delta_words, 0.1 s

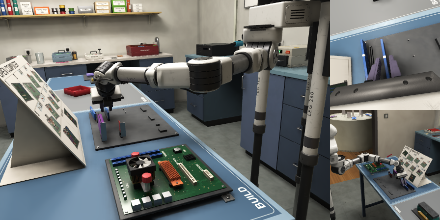R -262 298 1012, -22 75 62, 94 0 33, 22. Base. Camera 335, -1 30 95, 100 5 0

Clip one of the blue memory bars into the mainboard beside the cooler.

R right 0 close 22 B500500500
